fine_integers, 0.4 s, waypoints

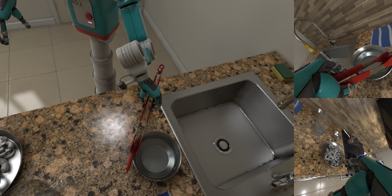R 362 12 305, 0 0 -100, 100 0 0, 63, tips 10 -8 81, 14 69 82, 3 70 83, -8 70 80, -19 69 68. L 331 391 170, 29 2 -96, 7 -100 0, 18, tips 10 -18 82, 13 -46 82, 3 -45 82, -8 -45 80, -18 -42 72. Camera 612 463 632, -55 -16 -82, -40 91 9
36220,1237,30517,-22191,-22227,51,6340,982,-761,8133,1394,6941,8211,259,6984,8273,-829,7005,8029,-1858,6864,6762,33133,39092,17042,-30927,-1016,-4617,1783,973,-1802,8158,1341,-4602,8246,303,-4548,8220,-830,-4473,7974,-1846,-4203,7223

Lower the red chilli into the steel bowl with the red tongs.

36219,1227,30515,-22190,-22227,27,6340,982,-761,8133,1394,6941,8212,259,6984,8273,-830,7005,8029,-1858,6863,6762,30176,46414,16548,-31186,497,-3975,335,1172,-3201,7658,1328,-3820,8045,318,-3951,8008,-823,-4449,7955,-1847,-4257,7224
